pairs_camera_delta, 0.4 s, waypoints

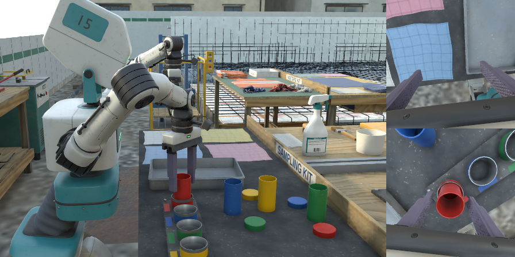R -33 167 1261, 0 97 24, -62 19 -76, 76. L -77 -75 1652, 0 97 24, 12 24 -96, 128. Base. Camera 558, 0 -97 -24

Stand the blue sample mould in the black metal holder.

R: position x=+4 y=-52 z=-14 rotation rx=+0.1 ry=-2.4 rz=-0.7 | L: position x=+0 y=+0 z=+0 | base forward=+0 left=+0 turn_left=+0.0
